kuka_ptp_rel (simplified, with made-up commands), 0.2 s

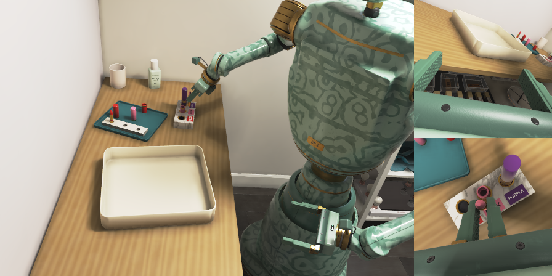R joints -51 28 36 127 36 -75 -94, 181 -562 105, 24 -48 -84, -89 -46 1, 12. L joints -13 26 -18 100 136 -46 88, 350 104 100, 51 -86 -7, -84 -51 19, 110. Torso joints 296. Camera 1052 468 904, -56 -58 -59, -76 64 9

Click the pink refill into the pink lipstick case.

R: PTP_REL {A1 0.89, A2 1.83, A3 0.33, A4 -2.31, A5 1.15, A6 0.69, A7 -0.47}
R: GRIP(8.4)
L: PTP_REL {A1 0.03, A2 0.00, A3 -0.03, A4 -0.01, A5 -0.05, A6 0.04, A7 0.02}
